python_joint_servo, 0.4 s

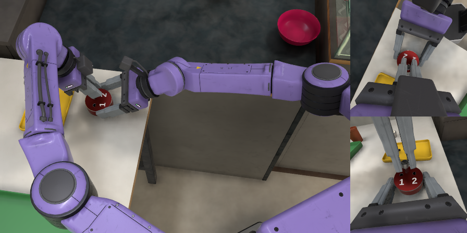R joints 68 -14 93 38 98 23 -44, 619 262 22, 37 80 -47, 91 -41 0, 69. L joints 87 37 90 52 -35 -108 -59, 626 274 73, -11 -34 -93, -96 29 1, 13. Torso joints 681. Camera 64 312 920, 42 -19 -89, -44 -90 -2
right.servo_j([1.192, -0.238, 1.621, 0.665, 1.706, 0.406, -0.760])
right.gripper.move(0.069)
left.servo_j([1.522, 0.651, 1.567, 0.899, -0.618, -1.878, -1.031])
left.gripper.move(0.013)
torso.move(0.681)

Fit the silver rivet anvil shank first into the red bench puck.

right.servo_j([1.177, -0.252, 1.634, 0.639, 1.716, 0.410, -0.797])
right.gripper.move(0.059)
left.servo_j([1.494, 0.735, 1.597, 1.042, -0.750, -1.682, -0.747])
left.gripper.move(0.000)
torso.move(0.686)
